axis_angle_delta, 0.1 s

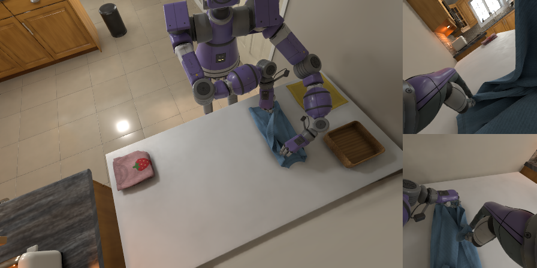R 354 206 987, -7 42 -90, 86 -44 -27, 0, tips 14 41 123, 16 56 124, 7 45 63, -11 43 56. L 540 238 840, 13 -28 -95, -37 88 -31, 0, tips 16 -41 123, 17 -56 125, 7 -45 63, -10 -43 56. Base. Camera 888 -149 1833, -47 -2 -88, 13 99 -9

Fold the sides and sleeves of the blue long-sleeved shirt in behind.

right position: 0.0 0.1 0.0; rotation: 0.54 0.62 -0.58 0.3; thumb: 0.6 3.2 -1.7; index: 0.7 -3.3 -1.9; middle: 0.0 0.0 0.1; ring: 0.0 -0.1 0.0
left position: 0.0 0.0 0.0; thumb: 0.4 -3.2 -1.7; index: 0.6 3.1 -1.8; middle: 0.0 0.0 0.0; ring: 0.0 0.0 0.0
